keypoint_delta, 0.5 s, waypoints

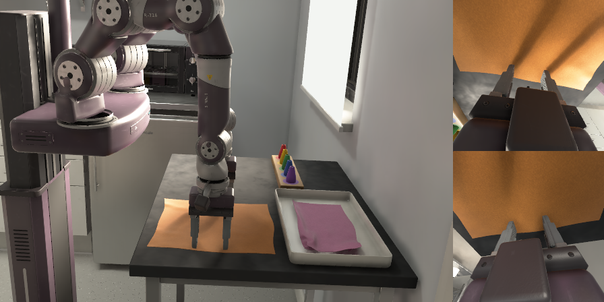R -12 500 894, 0 100 0, 100 0 -2, 57. L -4 500 1114, 0 100 0, -100 0 2, 58. Base. Camera 1373, 1 31 95, 100 -5 0

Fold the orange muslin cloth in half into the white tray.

R500502499510500500490500501 L500502501511499498491499499 B500500500
